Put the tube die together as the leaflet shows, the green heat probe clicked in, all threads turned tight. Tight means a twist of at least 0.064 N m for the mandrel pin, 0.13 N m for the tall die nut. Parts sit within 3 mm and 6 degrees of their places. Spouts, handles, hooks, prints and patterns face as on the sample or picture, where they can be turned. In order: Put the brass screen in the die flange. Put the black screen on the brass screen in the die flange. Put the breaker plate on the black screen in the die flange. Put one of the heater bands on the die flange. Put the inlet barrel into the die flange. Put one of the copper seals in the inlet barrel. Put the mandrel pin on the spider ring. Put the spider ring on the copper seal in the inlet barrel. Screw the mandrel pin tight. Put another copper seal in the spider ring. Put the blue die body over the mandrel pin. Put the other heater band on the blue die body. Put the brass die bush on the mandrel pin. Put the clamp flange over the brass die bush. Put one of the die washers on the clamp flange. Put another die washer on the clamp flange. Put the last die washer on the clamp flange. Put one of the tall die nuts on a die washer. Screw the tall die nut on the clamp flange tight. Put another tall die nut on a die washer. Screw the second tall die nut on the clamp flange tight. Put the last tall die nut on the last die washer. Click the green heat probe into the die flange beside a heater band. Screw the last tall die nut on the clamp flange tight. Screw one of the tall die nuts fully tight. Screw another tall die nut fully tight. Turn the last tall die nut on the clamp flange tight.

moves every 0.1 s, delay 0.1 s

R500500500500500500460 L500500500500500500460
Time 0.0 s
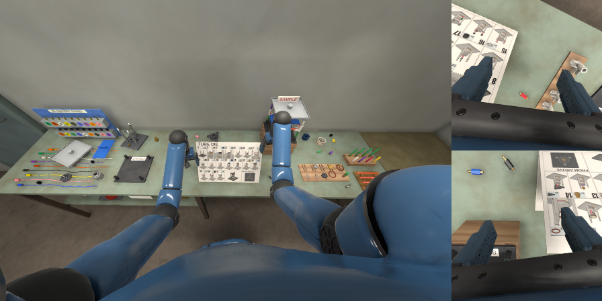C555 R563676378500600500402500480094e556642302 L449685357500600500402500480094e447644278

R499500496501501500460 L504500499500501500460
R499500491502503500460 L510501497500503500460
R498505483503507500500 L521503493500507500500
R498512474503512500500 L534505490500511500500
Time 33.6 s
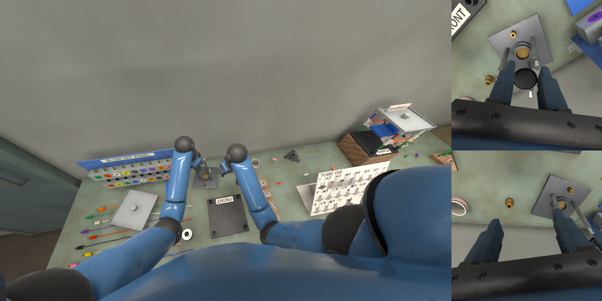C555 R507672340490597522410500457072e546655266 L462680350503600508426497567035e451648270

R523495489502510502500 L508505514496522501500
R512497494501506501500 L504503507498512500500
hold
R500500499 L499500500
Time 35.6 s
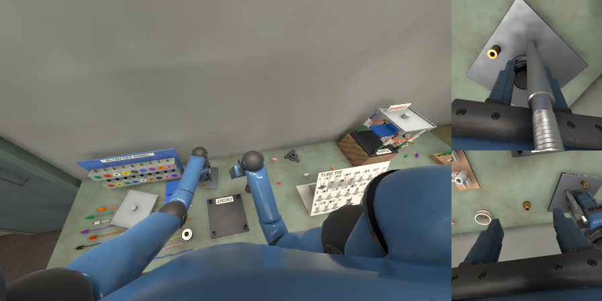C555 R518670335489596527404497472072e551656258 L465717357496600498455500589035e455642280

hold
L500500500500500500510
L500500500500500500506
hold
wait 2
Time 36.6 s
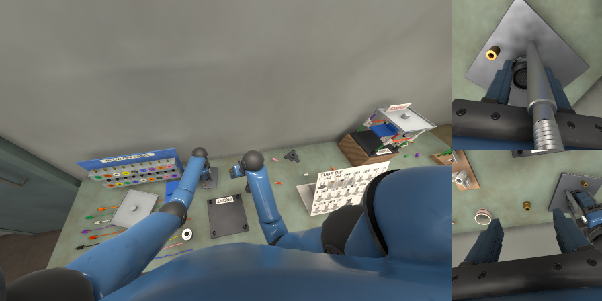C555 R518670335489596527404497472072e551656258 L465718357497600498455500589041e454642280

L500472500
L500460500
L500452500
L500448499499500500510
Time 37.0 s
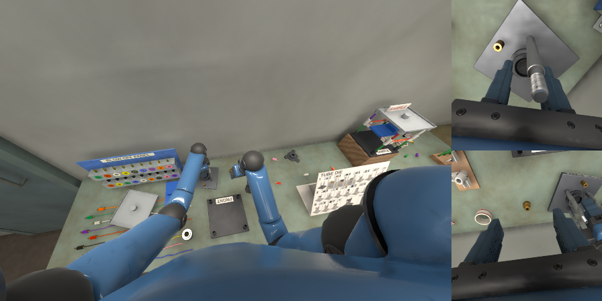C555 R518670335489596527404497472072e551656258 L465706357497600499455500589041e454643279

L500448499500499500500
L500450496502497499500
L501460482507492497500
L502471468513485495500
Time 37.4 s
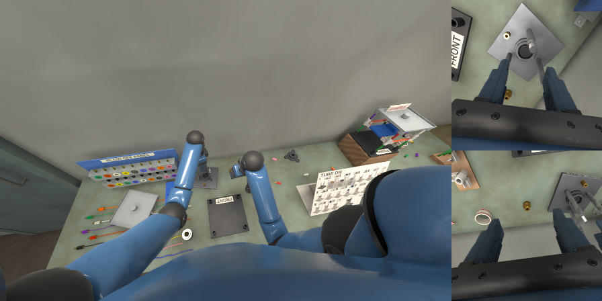C555 R518670335489596527404497472072e551656257 L465683356497600500453498588051e454643279

L502474461516481494500
L502472458516480492500
L503470458514479490500
L504469460513478489500
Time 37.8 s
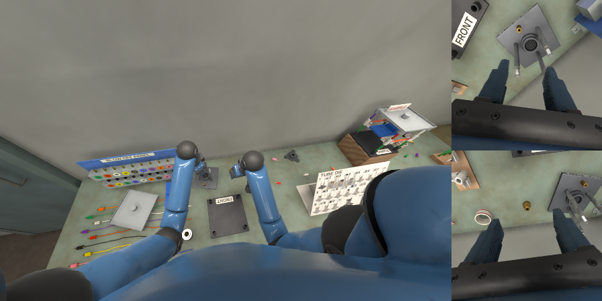C555 R518670336489596527404497472072e551656258 L467670341503597523432486572051e452652259

L504469464511479488500
L504471467509480487500
L504477475506485489500
L503485484503491493500
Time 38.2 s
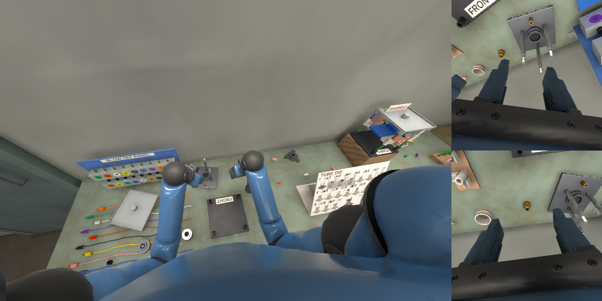C555 R518670335489596526404497472072e550656258 L468657324510590542411489544051e448656241

L501493492501495497500
L500498498
hold
hold
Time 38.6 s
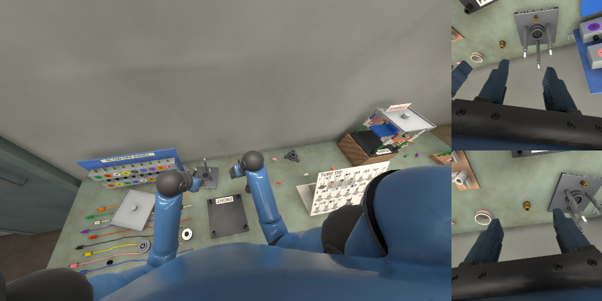C555 R518670336489596527404497472072e551656258 L469653320511588546407494536051e448656237

hold
B499499500
B497496500
B494492500
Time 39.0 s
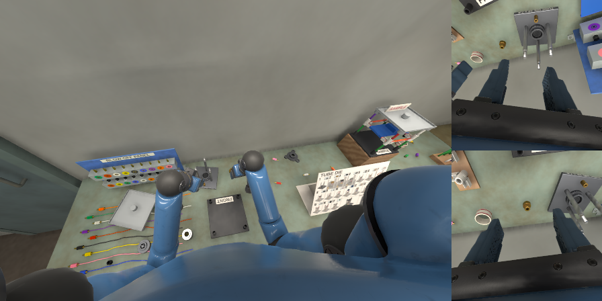C555 R518670335489596527404497472072e551656258 L469653320511588545407494536051e448656237

B491488500
B488484500
B486480500
B484477500
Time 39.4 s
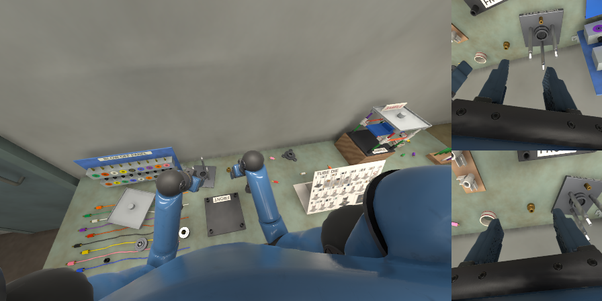C555 R518670335489596526404497472072e551656257 L469653320512588545407494536051e448656237

B482475500
B480473500
B478470500
B476467500
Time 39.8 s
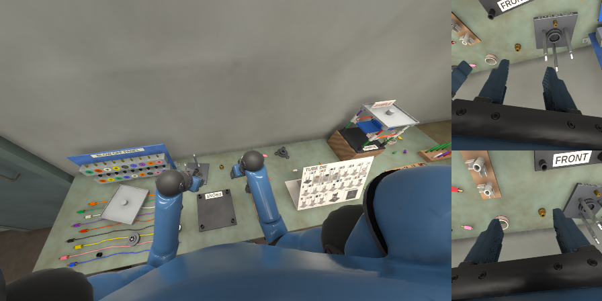C555 R518670335489596526404497472072e551656257 L469653320511588545407494536051e448656237

B474464500
B473463499
B472461499
B471460500
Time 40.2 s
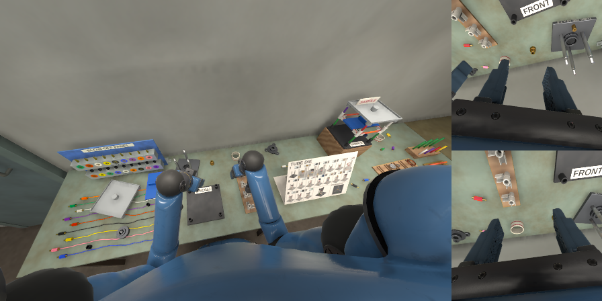C555 R518670335489596527404497472072e551656258 L469653320511588545407494536051e448656237

B470459500
B469458500
B469458500
B470458500
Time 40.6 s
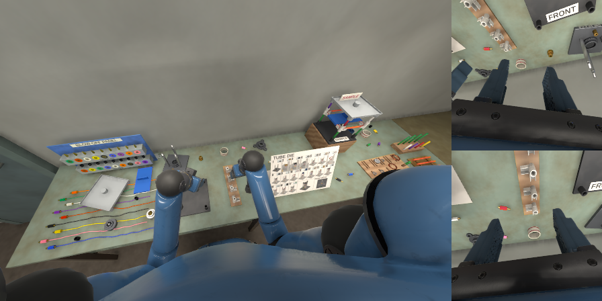C555 R518670335489596527404497472072e551656257 L469653320511588545407494536051e448656237

B470458499
B470459500
B470460500
B472461500
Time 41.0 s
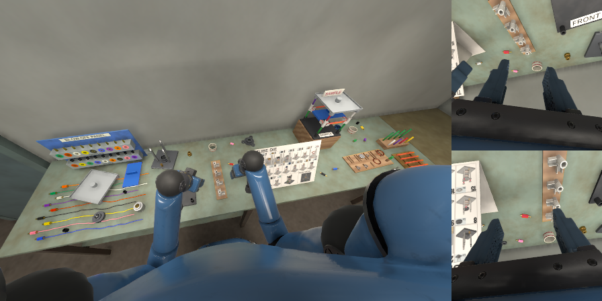C555 R518670335489596527404497472072e550656258 L469653320511588545407494536051e447656237

B473462500
B474464500
B475467499
B478469499
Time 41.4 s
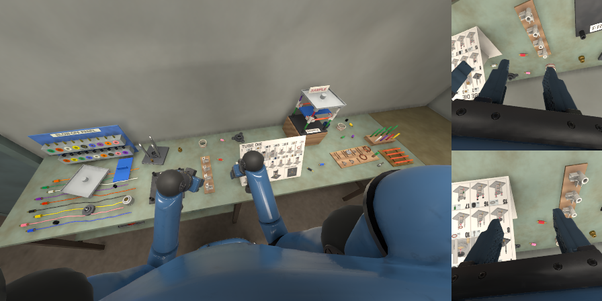C555 R518670336489596527404497472072e550656258 L469653320511588545407494536051e448656238

B480472500
L499500501500500499500 B481475500
L499500501 B483478500
B486480500
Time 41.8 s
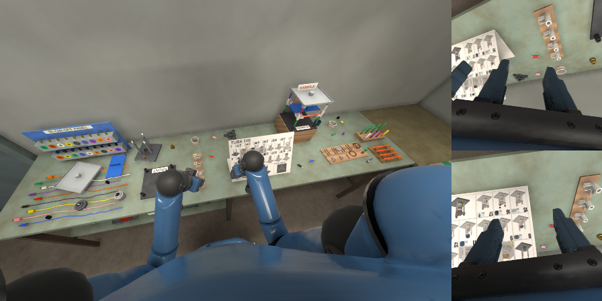C555 R518670335489596527404497472072e550656258 L469653320512588545407494536051e447656237

B489484500
B491488500
B494491500
B496495500
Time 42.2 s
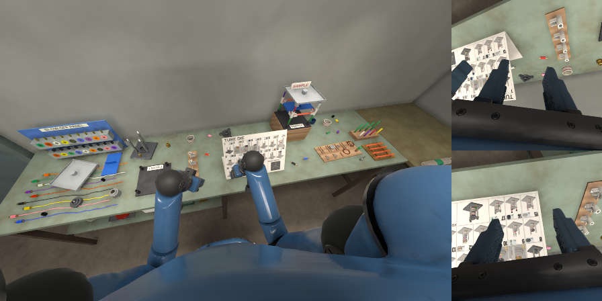C555 R518670336489596527404496472072e550656258 L469653320512588546407494536051e447656238

B499498500
B501497500
B504491500
B506485500
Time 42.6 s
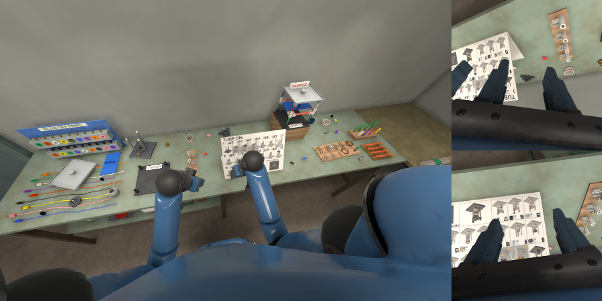C555 R518670336489596527404497472072e551656258 L469653320512588546407494536051e448656238

B508479500
B509474500
B511469500
B513464500
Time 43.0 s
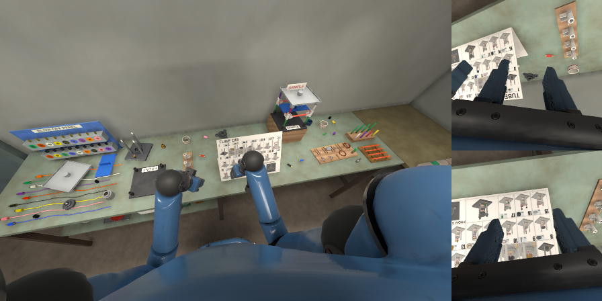C555 R518670336489596527404497472072e551656258 L469653320512588546407494536051e448656238

B515460500
B517456500
B519452500
B520447500
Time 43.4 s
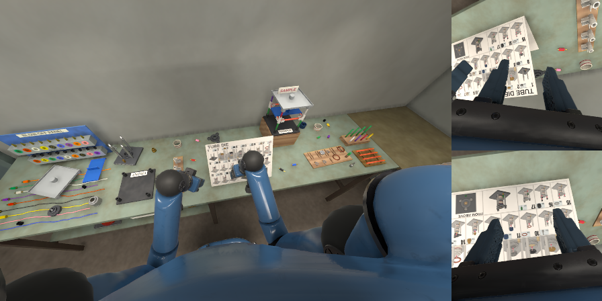C555 R518670336489596527404497472072e551656258 L469653320512588546407494536051e448656238

B521444500
B522441500
B523439500
B524437500
